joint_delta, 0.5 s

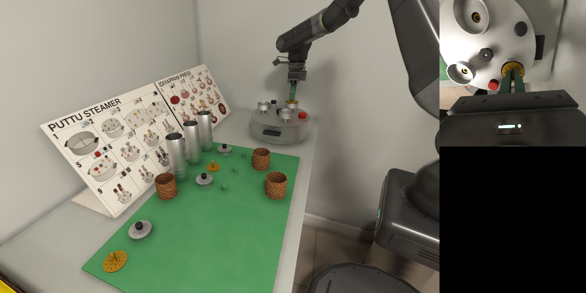R joints 28 50 62 0 68 -41, 568 -349 155, 0 0 -100, 22 -97 0, 6. Torso joints 457. Base. Camera 254 604 468, 53 -68 -50, -80 -59 -4

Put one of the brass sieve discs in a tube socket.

R500515509500475500494 B500500500
